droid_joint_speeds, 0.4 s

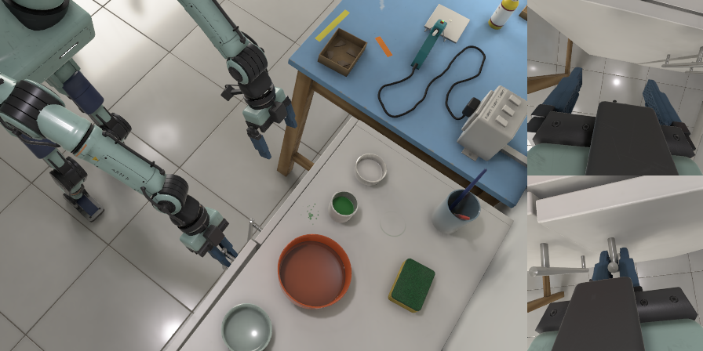R joints -12 77 -12 43 -38 19 35, 672 -67 718, 65 2 -76, 3 -100 0, 16. L joints -6 50 -13 65 -14 30 5, 604 209 813, 45 0 -90, 1 -100 0, 94. Torso joints 290. Camera 856 -294 1851, -19 36 -91, 80 60 6

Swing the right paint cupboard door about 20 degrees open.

[0.10, -0.46, 0.17, 0.85, -0.12, -0.23, -0.33, 1.00, 0.00, 0.00, 0.00, 0.00, 0.00, 0.00, 0.00, 0.00, 0.000]
